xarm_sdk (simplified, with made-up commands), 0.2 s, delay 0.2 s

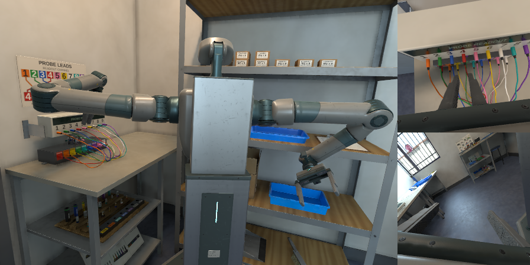R -119 -428 820, -89 31 -33, 45 66 -60, 128. L 340 681 1023, 15 36 -92, 92 -39 0, 24. Base. Camera -889 128 1235, 98 -7 -20, -6 -100 4
right.set_servo_cartesian([-118.6, -427.5, 819.5, -119.2, -46.9, 93.2])
right.set_gripper_position(850)
left.set_servo_cartesian([339.7, 681.5, 1023.0, -179.8, -22.7, 67.2])
left.set_gripper_position(157)
base.move(0.0, 0.0, 0.0)

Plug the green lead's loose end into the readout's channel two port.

right.set_servo_cartesian([-118.1, -427.5, 819.6, -119.1, -47.0, 93.1])
left.set_servo_cartesian([371.0, 634.3, 1009.4, -180.2, -29.9, 67.0])
